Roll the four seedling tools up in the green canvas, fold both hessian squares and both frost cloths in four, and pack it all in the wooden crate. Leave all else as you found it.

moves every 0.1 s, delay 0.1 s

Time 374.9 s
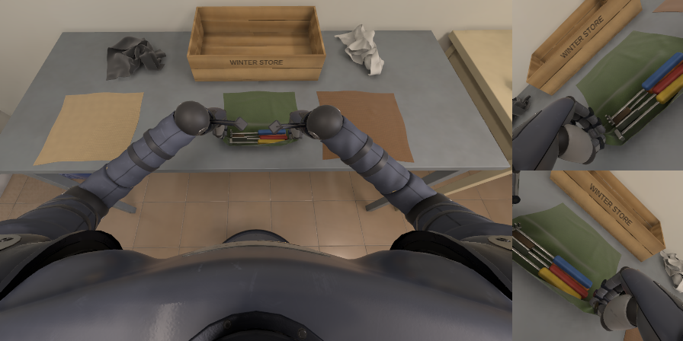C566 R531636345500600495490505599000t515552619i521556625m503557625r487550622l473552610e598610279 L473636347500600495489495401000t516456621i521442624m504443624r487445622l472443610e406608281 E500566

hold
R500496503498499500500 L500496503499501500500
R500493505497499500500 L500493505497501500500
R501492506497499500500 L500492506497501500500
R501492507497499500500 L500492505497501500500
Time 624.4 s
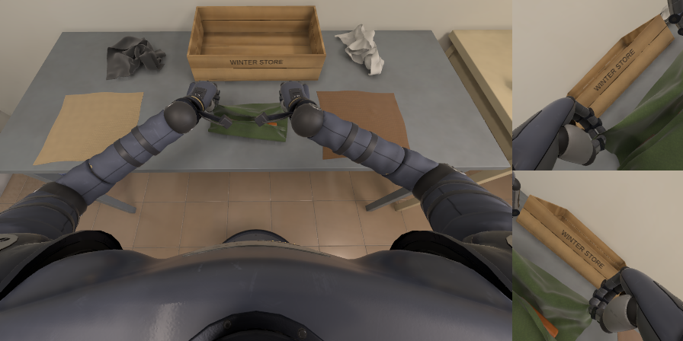C566 R523623367500591541490459591000t516544622i521555625m504552624r487550621l473552609e599601291 L466628371500591542478541412000t516458622i521444624m504444624r487447621l472444609e397603279 E500566

R499499481505500500500 L498502486506502501500e491500486
R498503480506500500500 L497502486506501501500
R498505479506499500500 L498504487506501500500
R498507480506499499500 L498504487506502500500
R498509481506499499500 L498505487506502501500
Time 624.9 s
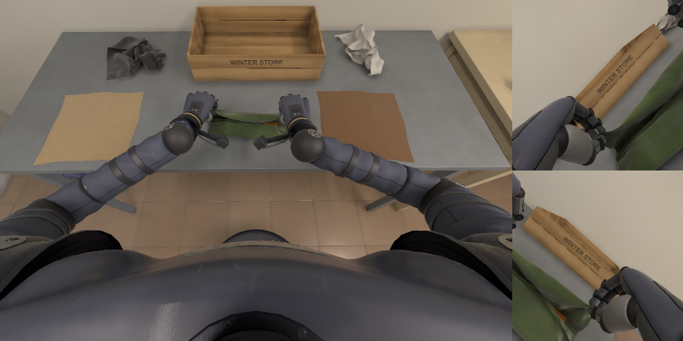C566 R522624356500586551489449585000t516544622i521555625m504552624r487550621l473552609e602605283 L465629364501585553475551418000t516458621i521444624m504444624r487447621l472444609e393604270 E500566

R499510482506499500500 L498506488506501501500
R499510483505500500500e503505487 L499507489505501501500
R499511485505500499500 L499506489505501501500
R498512487504499499500 L498506490505500500500
R498513488504499500500 L498507490505500500500
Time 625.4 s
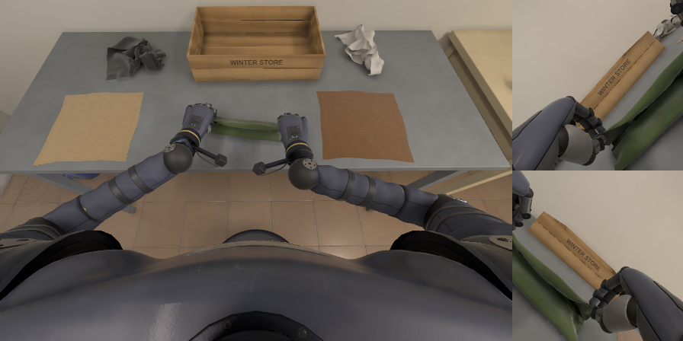C566 R522630347500580560487441580000t515544622i521555625m504552624r487550621l473552609e603608275 L464633358500579561473559424000t516458621i521444624m504444624r487447621l472444609e392607261 E500566

R499513489504500500500 L499507491505501500500
R500512491503500499500 L500507493504500500500
R499510494502499499500 L500505495503500501500
R499507496502499500500 L500503497502500501500
R500504498 L500502498501500500500
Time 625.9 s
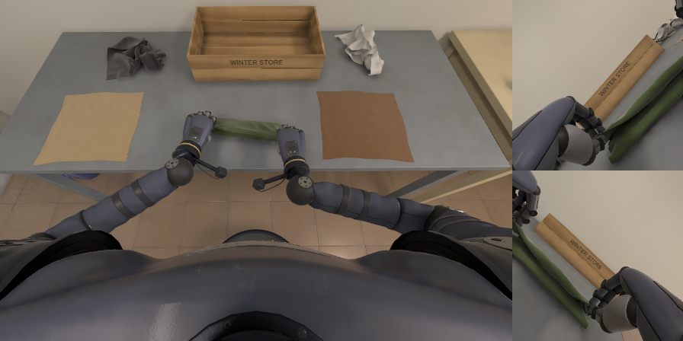C566 R521636343500577564486436576000t515544622i521555625m504552624r487550621l473552609e603610270 L464636355500575566472564428000t516458621i521444624m504444624r487447621l472444609e393609255 E500566

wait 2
L500500500
R500500499
R500501498501500500500 L500502498501500500500
R500504496 L499504495502500500500
R500506493502500500500 L499506493502500500500
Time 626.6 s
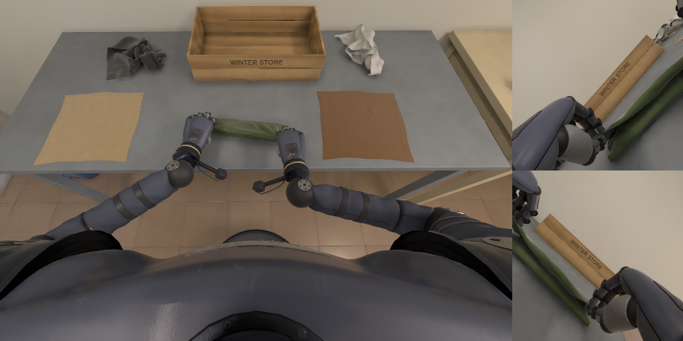C566 R521637342500576565486436575000t515544622i521555625m504552624r487550621l473552609e603611269 L464636354500574567472565429000t516458621i521444624m504444624r487447621l472444609e393610253 E500566

R499507492503500500500 L499507492503500500500
R499506492503500500500e499502497 L499507492503500500500e500501491
R499506493503500500500 L499506493503500500500e499501492
R499505495 L499505495502500500500e501501493
R499503496501500500500 L499503497
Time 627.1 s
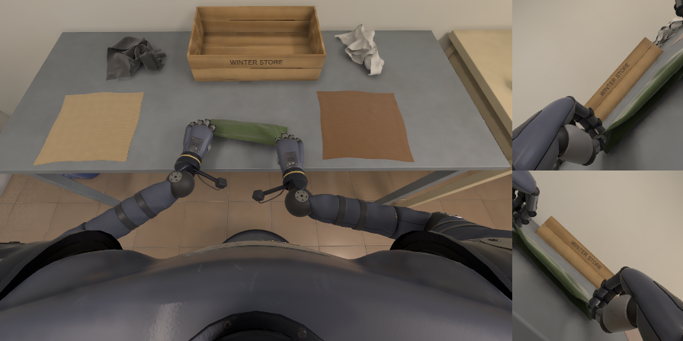C566 R521640339500573568486432572000t515544622i521555625m504552624r487550621l473552609e603612267 L463639350500570571472568432000t516458621i521444624m504444624r487447621l472444609e394610249 E500566

R500501498501500500500 L499501498501500500500
hold
hold
hold
L500499499
L500498498
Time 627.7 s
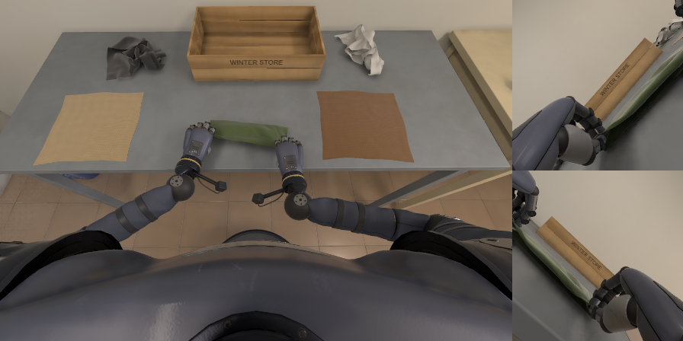C566 R521641338500572569486431571000t515544622i521555625m504552624r487550621l473552609e602612266 L463640349500569572472569433000t516458621i521444624m504444624r487447621l472444609e394611247 E500566

L499498498t500500501i499501500m500499500r500498500l500499500
L499498498t499507502i500496501m500495501r500493500l500493500
L499498498t499511502i500493501m500493501r500490500
L500498497t499510502i500494501l500492500
L500498497t500509501i500494501m500494501r500493500l500492500
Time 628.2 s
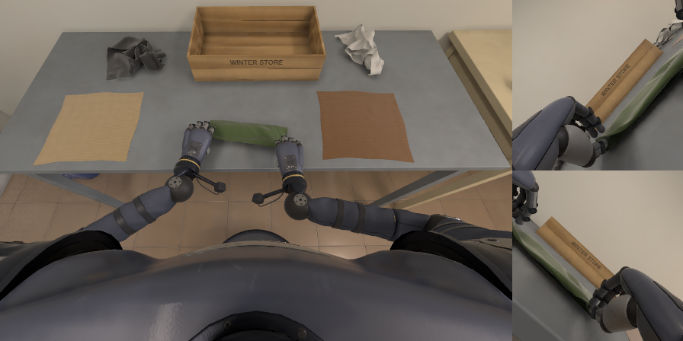C566 R521641338500572569486431571000t515544622i521555625m504552624r487550621l473552609e602612267 L463639348500569572472569433014t515467624i521438625m504438625r487437621l472437609e393610246 E500566

L500498498m500496500
L499498498t500506500i500494500m500494500r500494500l500494500
L499498498m500496500r500496500
Lt500503500
hold
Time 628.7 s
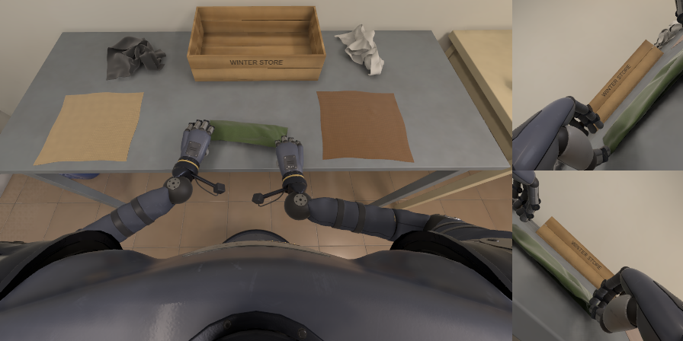C566 R521641338500572569486431571000t515544622i521555625m504552624r487550621l473552609e602612267 L462638347500569572472569433030t515475624i521431625m504431625r487430621l472428609e393609246 E500566

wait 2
L496497493496500500500t500502500i500499500m500499500r500499500l500499500
L492493487492500500500t500503500i500498500m500497500r500498500l500497500
L490492485491500500500i500498500r500498500
L491494486492500500500
L495496492495500500500
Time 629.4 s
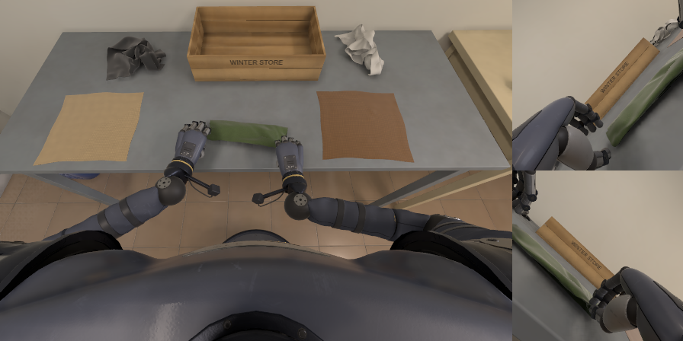C566 R521641338500572569486431571000t515544622i521555625m504552624r487550621l473552609e603612267 L459636342500576565472563427034t515478624i521429625m504428625r487428621l472426609e387605246 E500566

hold
L500500500
hold
L500499501499500500500
L500495504497499500500
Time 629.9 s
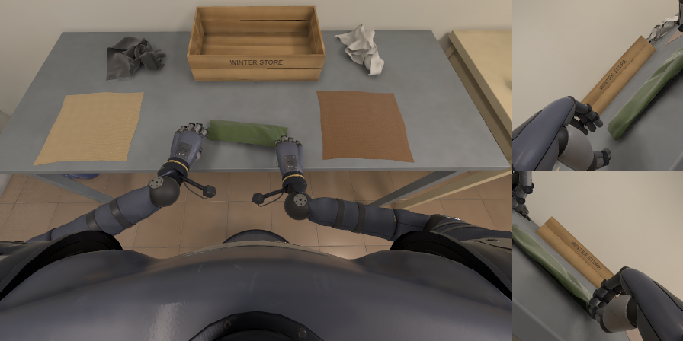C566 R521641338500572569486431571000t515544622i521555625m504552624r487550621l473552609e602612267 L458635340500579561472559424035t515478624i521428625m504428625r487428621l472425609e385602246 E500566

L500492507493499500500t500501500i500499500m500499500r500499500
L501489511489499499500
L502486514487499499500t500501500i500499500r500499500l501499500
L503488515486499500500i500499500r500499500
L504492515486499500500t500501500i500499500m500499500l500499500
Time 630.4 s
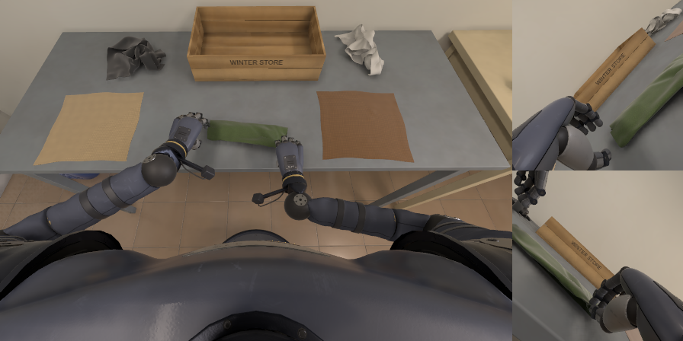C566 R521641338500572569486431571000t515544622i521555625m504552624r487550621l473552609e602612267 L459630346500590544475543413037t515479624i521427625m504427625r487427621l473425609e384599259 E500566

L504496515486498499500l500499500
L504498516486498499500r500499500
L505499517486499499500
L505499517486499500500
L505500516487499500500
